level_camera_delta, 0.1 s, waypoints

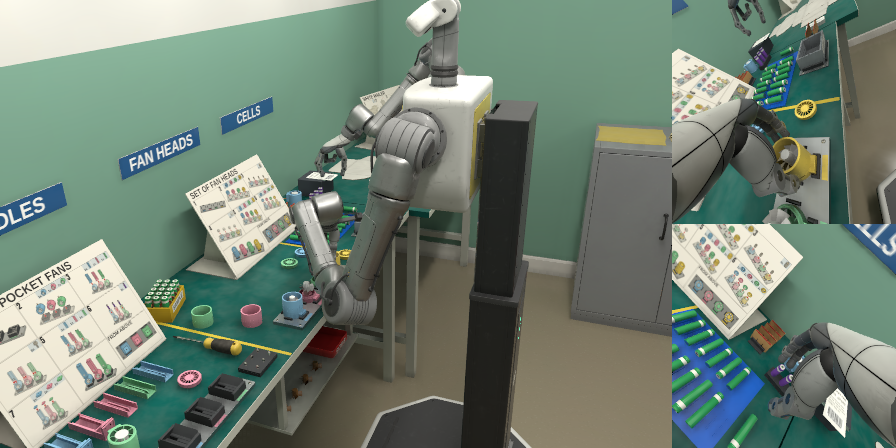R -38 694 2081, -1 100 0, -99 -1 13, 56, tips 13 15 134, 25 87 136, 7 87 136, -11 43 71. L -42 799 1598, 2 100 0, 18 0 -98, 59, tips 12 -13 134, 26 -88 135, 7 -88 136, -11 -43 71. Base. Camera 863, -1 40 92, 100 4 0

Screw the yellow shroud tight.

R498501500500500500501t500500500i500500500m500499500r500500499 L500499501500500502501t500501500i500500500m500500500r500500500 B500499500
